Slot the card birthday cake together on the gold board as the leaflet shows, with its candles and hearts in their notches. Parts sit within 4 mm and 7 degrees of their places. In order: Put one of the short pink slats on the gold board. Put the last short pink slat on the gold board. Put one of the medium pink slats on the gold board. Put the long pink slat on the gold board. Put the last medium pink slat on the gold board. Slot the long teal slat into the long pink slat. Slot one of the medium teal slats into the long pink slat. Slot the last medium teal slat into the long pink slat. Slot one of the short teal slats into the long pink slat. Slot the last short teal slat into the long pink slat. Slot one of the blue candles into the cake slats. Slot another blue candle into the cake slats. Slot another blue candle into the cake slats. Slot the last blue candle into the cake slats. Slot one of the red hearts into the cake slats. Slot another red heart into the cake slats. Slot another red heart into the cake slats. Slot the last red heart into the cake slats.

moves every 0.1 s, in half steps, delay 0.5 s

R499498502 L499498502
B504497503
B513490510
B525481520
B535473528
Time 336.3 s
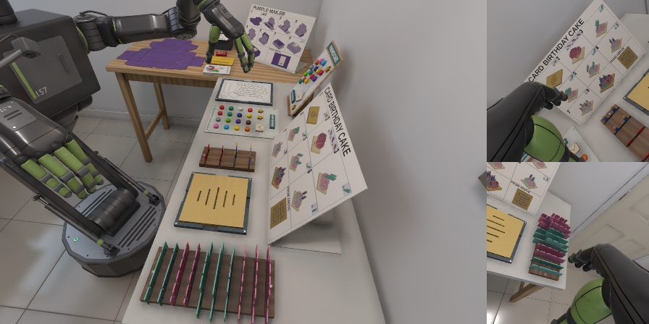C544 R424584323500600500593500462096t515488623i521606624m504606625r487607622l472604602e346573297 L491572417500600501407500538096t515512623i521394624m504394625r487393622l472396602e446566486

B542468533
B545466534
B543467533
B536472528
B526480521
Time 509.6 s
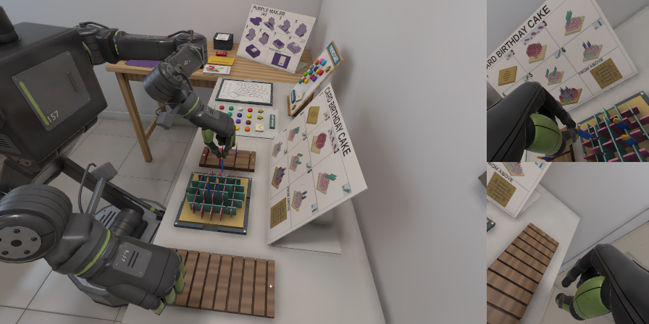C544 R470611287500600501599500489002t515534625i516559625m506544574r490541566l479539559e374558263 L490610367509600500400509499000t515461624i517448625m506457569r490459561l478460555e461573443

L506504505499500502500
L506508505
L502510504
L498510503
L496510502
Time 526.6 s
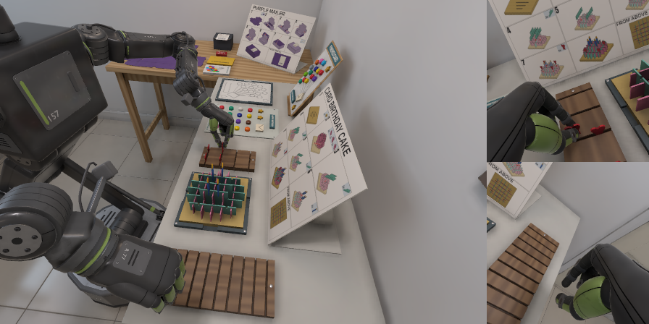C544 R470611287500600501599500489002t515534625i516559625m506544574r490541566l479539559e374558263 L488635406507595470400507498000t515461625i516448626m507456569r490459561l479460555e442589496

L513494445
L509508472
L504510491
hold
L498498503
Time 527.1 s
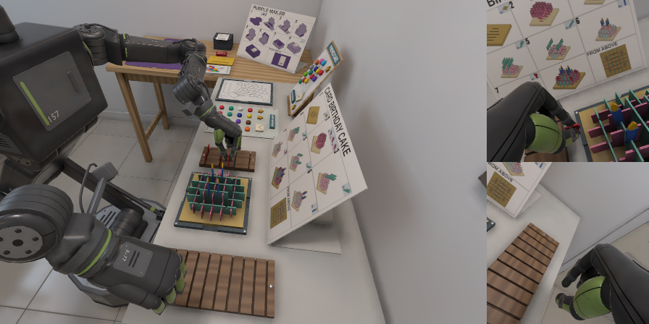C544 R470612287500600501599500489002t515534625i516559625m506544574r490541566l479539559e374558263 L494628383506595470400506499000t515461625i516447626m507456568r490459561l479459555e456588472

hold
hold
hold
hold
L499498504
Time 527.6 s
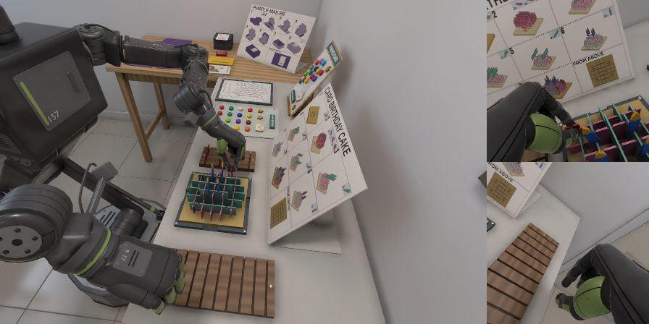C544 R470611287500600501599500489002t515534625i516559625m506544574r490541566l479539559e374558263 L497628372507595469400506498000t515461625i516447626m507456568r490459561l479459555e458589463

hold
L498498503
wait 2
L500504500501498506500
L504508498500498510500
L502508497500498507500
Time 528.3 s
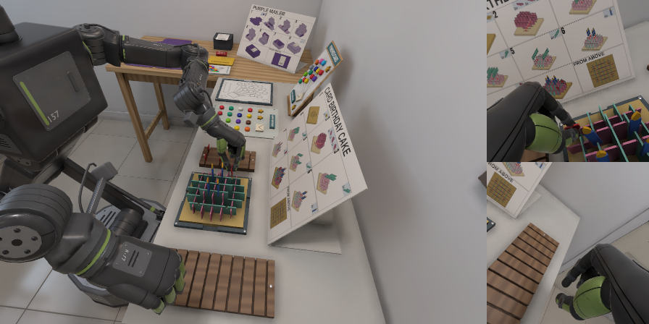C544 R470611287500600501599500489002t515534625i516559625m506544574r490541566l479539559e374558263 L497628372507595469400507498000t515461625i516447626m507456568r490459561l479459555e458589463

L500510500
L499510502
L498510503
L498510503
L499510502
L499510502
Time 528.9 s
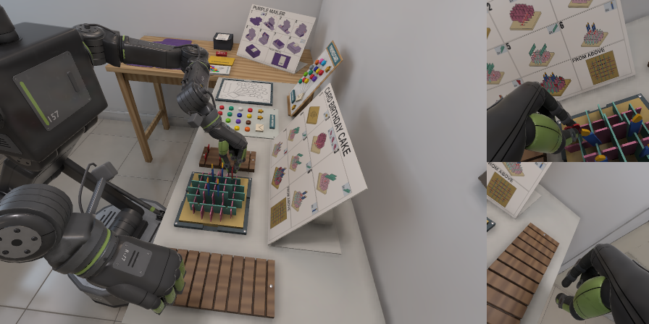C544 R470611287500600501599500489002t515534625i516559625m506544574r490541566l479539559e374558263 L497630371502595469400502497000t515461625i516447626m507456568r490459561l479459555e458589462

L499510502
hold
hold
hold
hold
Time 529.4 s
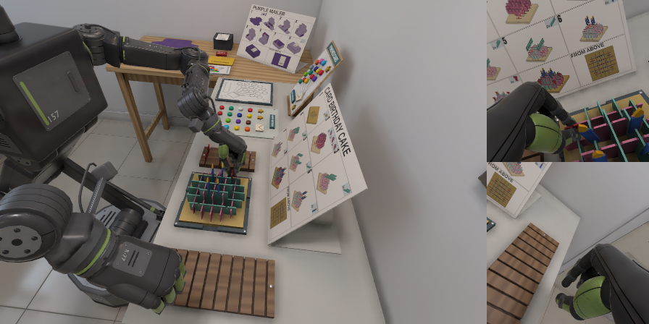C544 R470611287500600501599500489002t515534625i516559625m506544574r490541566l479539559e374558263 L497633371502595469400502497000t515461625i516447626m507456568r490459561l479459555e458591462

hold
Lt500497499i500502499
Lt499500500i500500501
Lt500502500i500498500
Lt500505500i499496500
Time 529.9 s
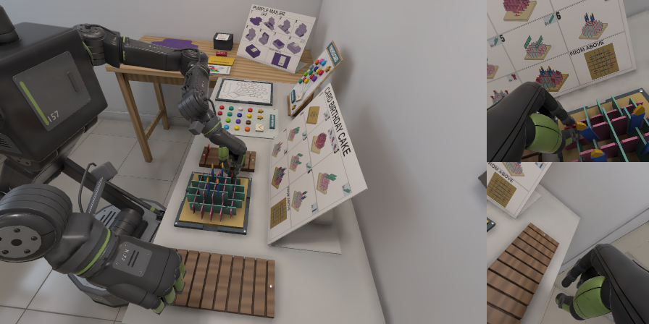C544 R470611287500600501599500489002t515534625i516559625m506544574r490541566l479539559e374558263 L497634371503595469400502497000t515461625i516448626m507456568r490459561l479459555e458592462

Lt500506500i499494500m500500501r500500501l500500501
Lt500503500m500501503r500500502l500501502
Lm500501504l500502503
Li500499500r500500502
Lm500500502r500500502l500500502
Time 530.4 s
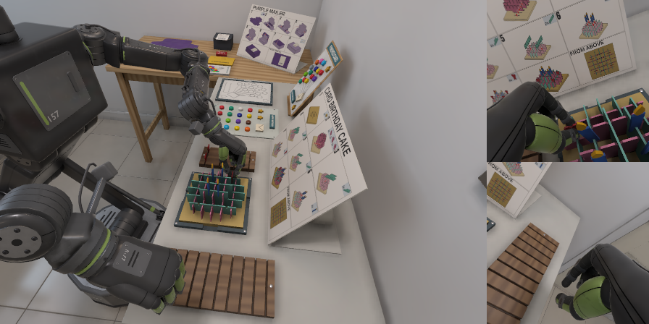C544 R470611287500600501599500489002t515534625i516559625m506544574r490541566l479539559e374558263 L497635371503595469400502497000t515462625i516446626m507456568r490459561l479459555e458592462

Lm499500502
Lr500500502
Lm500500501l501500501
hold
hold
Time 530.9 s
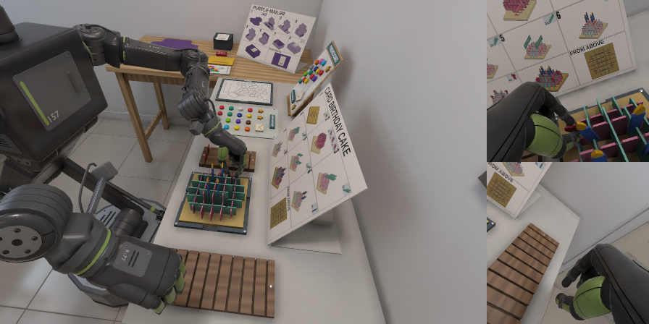C544 R470611287500600501599500489002t515534625i516559625m506544574r490541566l479539559e374558263 L497635371502595469400502497002t515466625i516441626m507457572r490459563l478461558e458592462

hold
hold
hold
hold
hold
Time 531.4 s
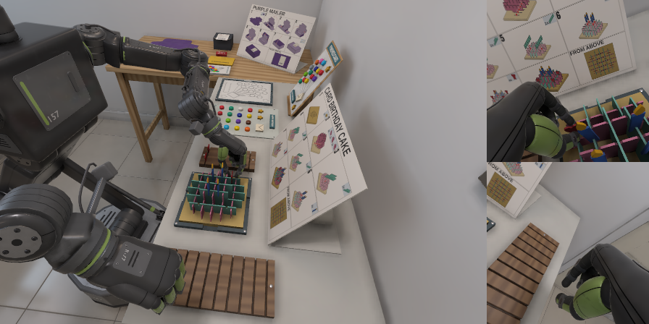C544 R470611287500600501599500489002t515534625i516559625m506544574r490541566l479539559e374558263 L497635371502595469400502497002t515466625i516441626m506457574r490459566l479461560e458592462

hold
L499492502
L498484503
L498472503e503482502
L494464508e504476505
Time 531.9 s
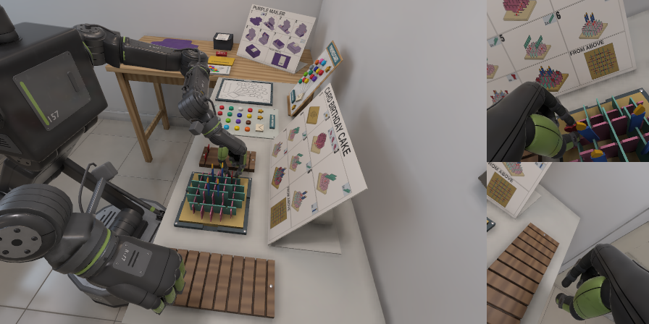C544 R470611287500600501599500489002t515534625i516559625m506544574r490541566l479539559e374558263 L497635371503595469400502497002t515466625i516441626m507457574r491459566l479461560e458592462

L480472535
L463488564501502498500
L453504585500502497500
L447514593
L446520594500502497500
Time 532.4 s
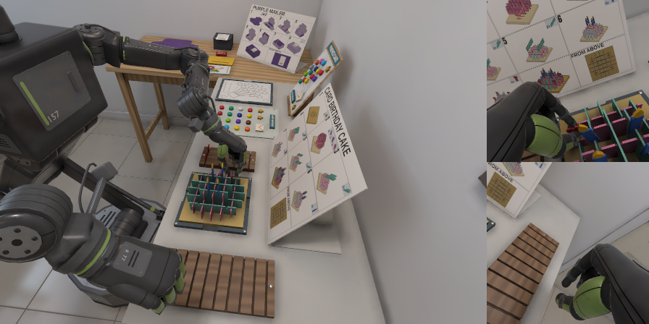C544 R470611287500600501599500489002t515534625i516559625m506544574r490541566l479539559e374558263 L497632372502595469400502497002t515466625i516441626m507457574r491459566l479461560e458590462

L446520594e445498591
L448518588e442492586
L452518579501500498500e440496578
L467522555e455500551
L483526530
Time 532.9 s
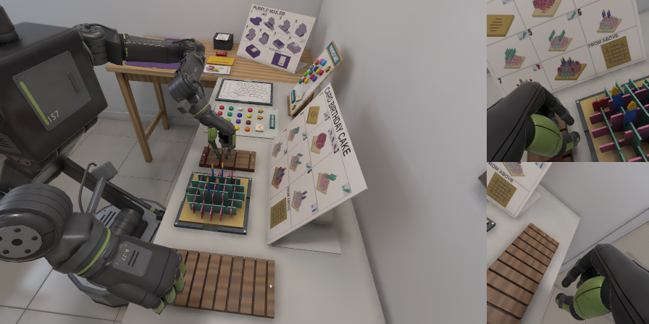C544 R470611287500600501599500489002t515534625i516559625m506544574r490541566l479539559e374558263 L488630389504595469400503498002t515466625i516441626m507457574r491459566l479461560e452589480

L493518512
hold
hold
hold
hold
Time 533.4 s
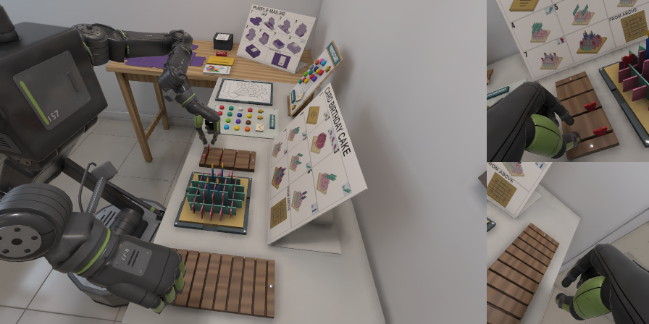C544 R470611287500600501599500489002t515534625i516559625m506544574r490541566l479539559e374558263 L476635409506595470400506498002t515466625i516441626m507457574r491459566l479461560e438589501

hold
L498508499498502499500
L500518497
L498520499
L497516500
L497510500
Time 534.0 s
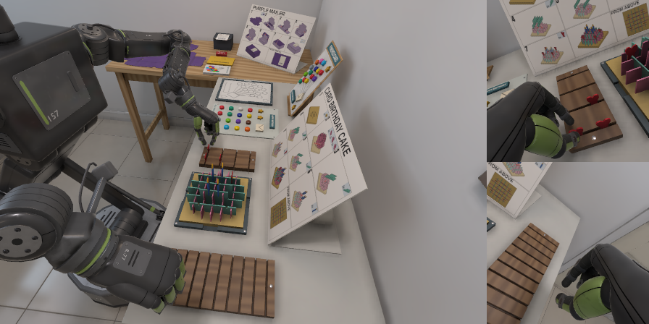C544 R470611287500600501599500489002t515534625i516559625m506544574r490541566l479539559e374558263 L475638412506595470400506499002t515466625i516441626m507457574r491459566l479461560e436590502

hold
hold
Lt500494500i500506500
hold
Lt500494500i501507500
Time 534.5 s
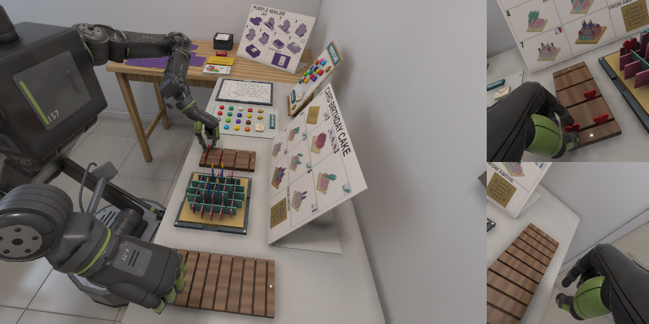C544 R470611287500600501599500489002t515534625i516559625m506544574r490541566l479539559e374558263 L474643411506595469400506499002t515466625i516441626m507457574r491459566l479461560e436592502

Lt501496499i501505499
Lt501495498i501506498m500500499r500500499l500500499
Lm500500497r499500497l500500497
Lt500494498i501506498
Lm500500497r500500497l500500497
Lm500500497l500499498
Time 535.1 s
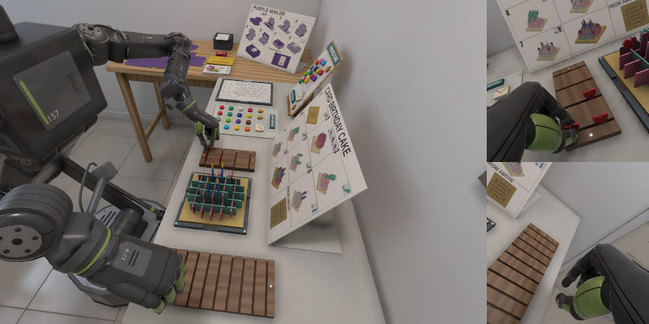C544 R470611287500600501599500489002t515534625i516559625m506544574r490541566l479539559e374558263 L475643411506595469400506499000t515461625i516446626m507457574r491459566l479461560e436592502

hold
hold
L499484502
L498468499
L500452490
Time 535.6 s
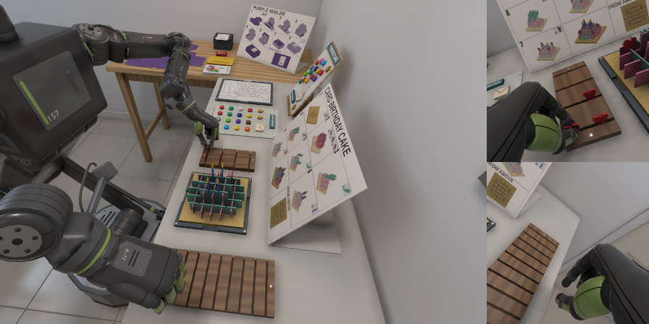C544 R470611287500600501599500489002t515534625i516559625m506544574r490541566l479539559e374558263 L475643411506595469400506499000t515460624i517447626m507457571r490459562l479461556e436592502

L500446473r500499499
L503456442e552490446
L506468415
L507476403501500498500
L505478402
L505480409e545498402
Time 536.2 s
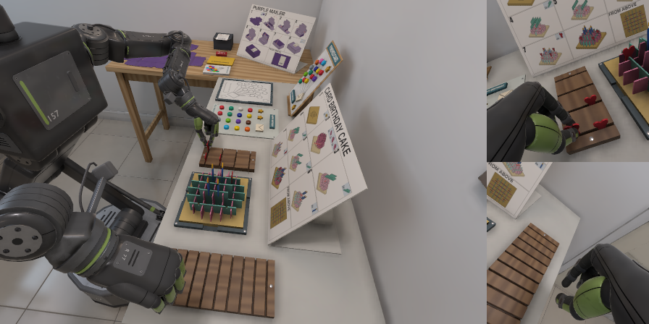C544 R470611287500600501599500489002t515534625i516559625m506544574r490541566l479539559e374558263 L475637410506595469400506499000t515460624i517447626m507457569r490459562l478460555e437590501

L504482416e535492412
L501498444
L500512473
L502510491
L500502500
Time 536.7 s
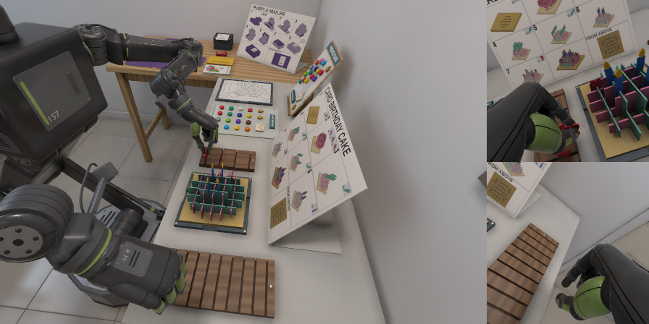C544 R470612287500600501599500489002t515534625i516559625m506544574r490541566l479539559e374558263 L476628388506595469400506499000t515460624i517447626m507457569r490458561l478460555e452590479

hold
hold
L501502498499496502500
L502506497500494503500
L500508497500496503500
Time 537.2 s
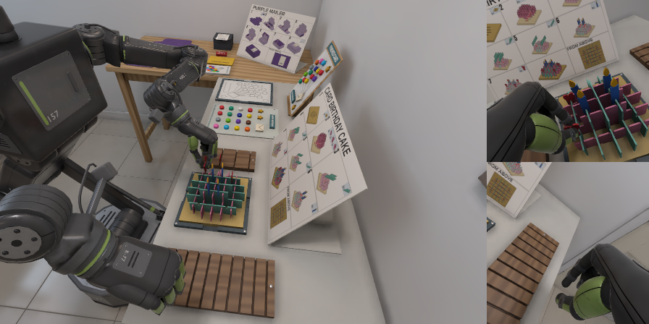C544 R470612287500600501599500489002t515534625i516559625m506544574r490541566l479539559e374558263 L477628374507595469400507499000t515460624i517447626m507457569r490458561l478460555e457591465

L498510499
L499510502
L499510504
L499510504
L499510502
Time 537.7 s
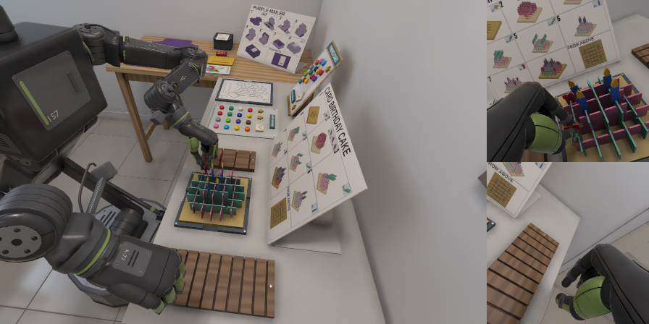C544 R470611287500600501599500489002t515534625i516559625m506544574r490541566l479539559e374558263 L477629373506595469400506497000t515460624i517447626m507457569r490458561l478460555e457591464

L499510502t502495499
L498510503
L498506503
hold
L499500502
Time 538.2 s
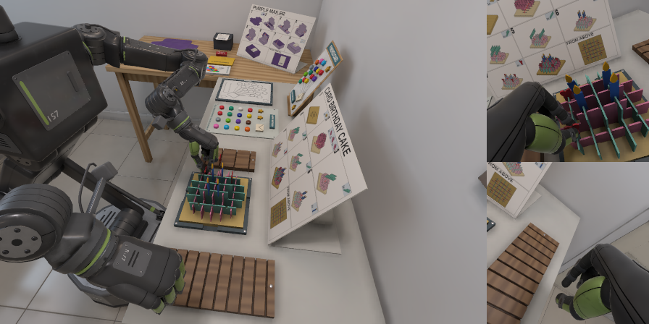C544 R470611287500600501599500489002t515534625i516559625m506544574r490541566l479539559e374558263 L477632373506595469400505496000t515460624i517447626m507457569r490458561l478460555e457593464

hold
Lt500496499i500504499
Lt500499500i500501500
Lt500501500i500499500
Lt500503500i500497500
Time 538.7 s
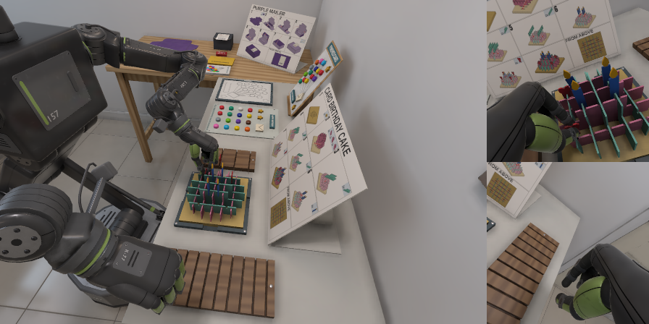C544 R470611287500600501599500489002t515534625i516559625m506544574r490541566l479539559e374558263 L477634373506595469400505496000t516460625i517447626m507457569r490458561l478460555e457594464

Lt500505500i500495500
Lt500506500i500494499m500500502r500500502l500500502
Lt499507500l500501503
Lt499506500i499498500m500501503
Lm500500502r500500502l501501502
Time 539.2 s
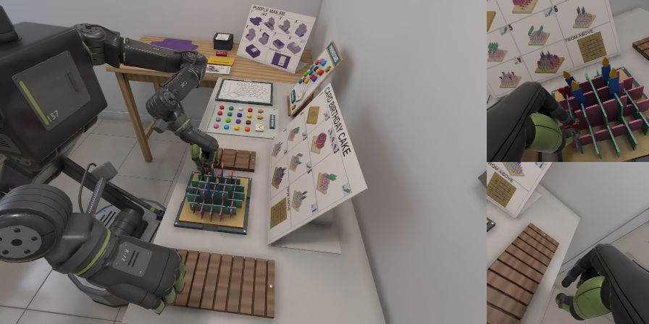C544 R470611287500600501599500489002t515534625i516559625m506544574r490541566l479539559e374558263 L477634373506595469400505496000t516461625i516446626m507457569r490458561l478460555e457594464

Lt499504500m500500502
Lm500499502r499500502
Lt499503501r499501501l500500501
Lt499502501r500501501
Lt499501501r500501501
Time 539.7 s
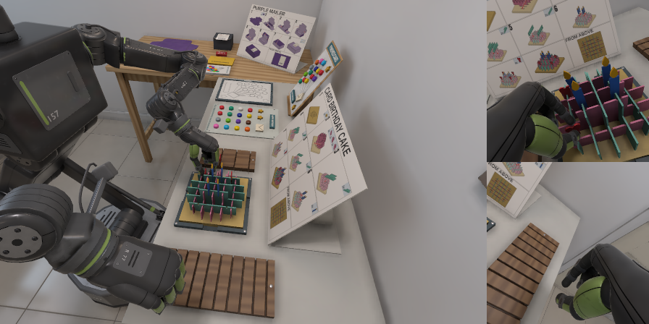C544 R470611287500600501599500489002t515534625i516559625m506544574r490541566l479539560e374558263 L478635373506595469400505496002t516466624i516440625m507457571r490458563l478461558e457594464

hold
Lt499501501
Lt499501501
Lt499500501
hold
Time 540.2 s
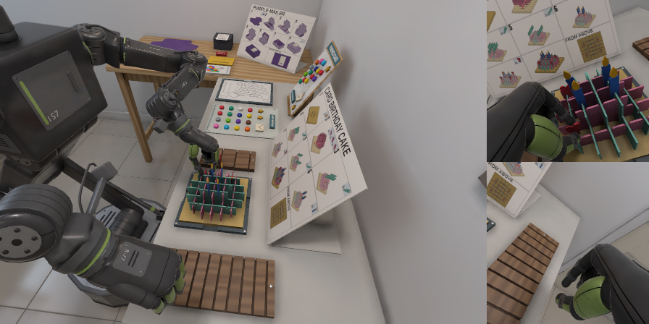C544 R470611287500600501599500489002t515534625i516559625m506544574r490541566l479539559e374558263 L477635373506595469400505496005t515468624i516440626m507456574r490459565l479461560e457594464

hold
Lt500501500
Lt500501499
L499500502501500498500
L497500500502502497500t500500499
